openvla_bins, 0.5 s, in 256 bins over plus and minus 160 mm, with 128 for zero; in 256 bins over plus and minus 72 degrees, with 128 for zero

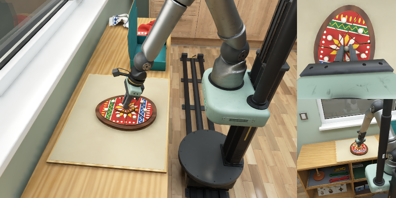R -101 21 991, -37 74 57, -20 -66 72, 15. Base. Camera 739, 0 -74 -67

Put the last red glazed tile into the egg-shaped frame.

128 134 133 128 128 128 0 128 128 128
